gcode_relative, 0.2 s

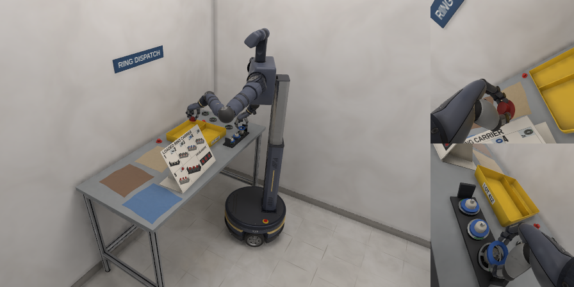R 155 -204 75, 0 0 -100, 99 13 0, 51, tips 16 11 124, 24 77 126, 5 77 125, -10 43 56, -22 42 51. L 489 170 327, 14 -4 -99, -96 25 -14, 20, tips 16 -28 124, 24 -62 126, 6 -65 125, -10 -43 56, -22 -42 51. Base. Camera 135 2033 1246, 9 -85 -51, -99 -10 0

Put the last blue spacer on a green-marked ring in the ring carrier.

T1 G91 G1 X0.1 Y-0.2 Z-4.4 A0.0 B0.0 C0.0 S36.0
T2 G91 G1 X0.0 Y0.0 Z0.0 A0.0 B0.0 C0.0 S4.9
